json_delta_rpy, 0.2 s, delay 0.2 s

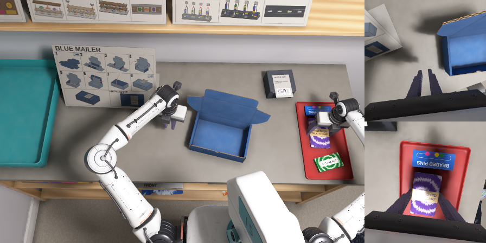R 529 -413 817, 0 0 -100, -3 -100 0, 84. L 492 246 922, 0 0 -100, -21 -98 0, 20. Base. Camera 8 183 2127, 39 1 -92, 4 -100 1

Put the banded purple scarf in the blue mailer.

{"right": {"position": {"x": -8.3, "y": 17.0, "z": 26.7}, "rotation": {"roll": -0.4, "pitch": 0.3, "yaw": 5.5}, "grip": 0.58}}
